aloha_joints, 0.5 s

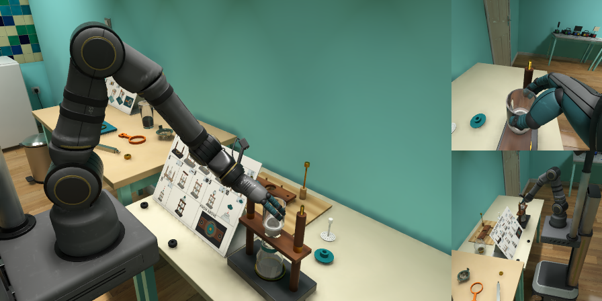R joints 25 11 6 136 78 -36 10, 423 -227 240, 61 -16 -78, -26 -97 0, 49, tips 13 10 105, 18 71 106, 4 71 106. Torso joints 569. Base. Camera -91 -636 708, 60 67 -44, 74 -67 -1
[0.440, 0.201, 0.113, 2.365, 1.369, -0.635, 0.169, 0.60, 0.013, 0.010, 0.105, 0.018, 0.071, 0.106, 0.004, 0.071, 0.106, 0.569, 0.000, 0.000, 0.000]

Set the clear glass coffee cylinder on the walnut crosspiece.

[0.437, 0.250, 0.110, 2.368, 1.298, -0.651, 0.252, 0.42, 0.015, 0.030, 0.102, 0.017, 0.059, 0.104, 0.004, 0.064, 0.105, 0.569, 0.000, 0.000, 0.000]
